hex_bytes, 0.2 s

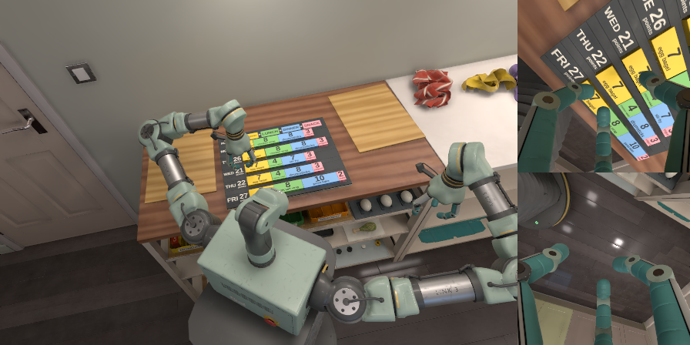R 439 875 498, 0 100 0, 100 0 10, 48, tips 0 -54 147, 18 11 147, -19 10 147. L -152 898 745, 0 100 1, -12 -1 99, 49, tips 0 54 147, 18 -11 147, -18 -11 147. Base. Camera 1041, -8 79 61, 99 10 0

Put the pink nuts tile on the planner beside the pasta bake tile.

8027FC7FE800800800A90800800800800800800800800800AB887C7BD800800800A8B800800800800800800800800800800800800
